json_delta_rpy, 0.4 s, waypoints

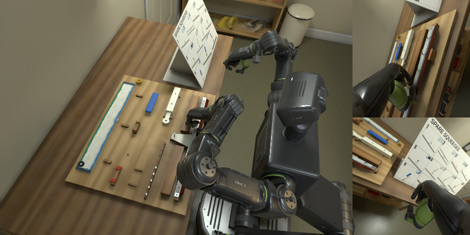R 257 -346 89, 0 1 -100, 98 -20 0, 7, tips 17 31 106, 18 63 108, 6 43 74, -10 40 66, -22 39 60. L 357 -15 42, 16 33 -93, -86 50 3, 5, tips 17 -32 106, 18 -62 108, 7 -43 71, -10 -40 63, -22 -39 57. Base. Camera 289 621 945, 13 -59 -79, -96 -27 4

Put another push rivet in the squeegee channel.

{"right": {"position": {"x": -0.1, "y": -0.1, "z": 0.0}, "thumb": {"thumb_x": 0.0, "thumb_y": -0.1, "thumb_z": 0.4}, "index": {"index_x": -0.1, "index_y": -0.2, "index_z": -0.1}, "middle": {"middle_x": 0.0, "middle_y": 0.2, "middle_z": -0.3}, "ring": {"ring_x": -0.1, "ring_y": 0.0, "ring_z": -0.2}, "little": {"little_x": 0.1, "little_y": 0.3, "little_z": -0.7}}, "left": {"position": {"x": 11.0, "y": 22.2, "z": 28.6}, "rotation": {"roll": 0.0, "pitch": -0.5, "yaw": 0.7}, "thumb": {"thumb_x": 0.0, "thumb_y": -0.1, "thumb_z": 0.0}, "index": {"index_x": -0.1, "index_y": 0.9, "index_z": 0.0}, "middle": {"middle_x": 0.0, "middle_y": -0.3, "middle_z": 2.6}, "ring": {"ring_x": 0.0, "ring_y": -0.1, "ring_z": 2.5}, "little": {"little_x": 1.0, "little_y": -0.2, "little_z": 1.2}}}
